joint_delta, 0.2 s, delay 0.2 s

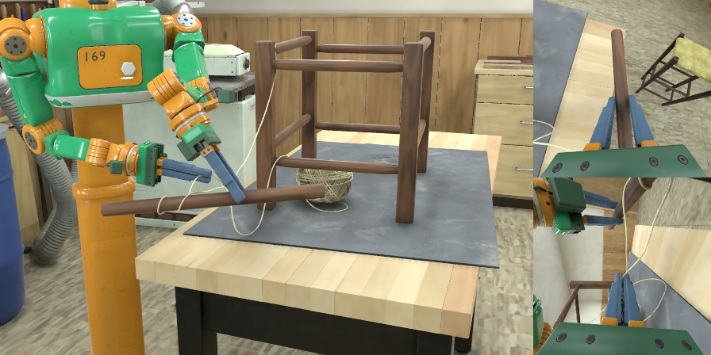R joints -16 -8 -28 103 -128 28 23, 359 123 155, 63 76 -15, -10 -12 -99, 1. L joints 51 -5 -35 65 -12 -97 -91, 526 130 163, 48 39 -79, 81 -53 23, 24. Torso joints 856. Camera 1485 -257 499, -87 40 -28, 42 91 -1

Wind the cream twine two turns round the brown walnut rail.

R500500500500500500500499 L500500501501501499500476
